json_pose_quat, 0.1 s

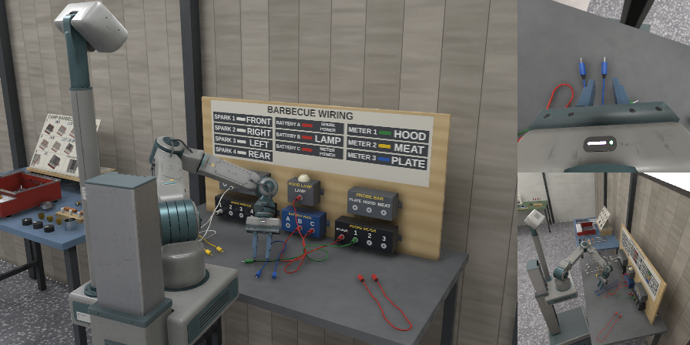R 405 -92 56, -51 -12 -85, -26 97 2, 32. Camera -1039 -737 773, 88 40 -27, 41 -91 -2
{"arm": {"position": [0.405, -0.092, 0.056], "rotation": [0.271, 0.129, -0.953, 0.029], "gripper": 0.032}}

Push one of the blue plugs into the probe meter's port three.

{"arm": {"position": [0.406, -0.091, 0.059], "rotation": [0.275, 0.128, -0.952, 0.030]}}
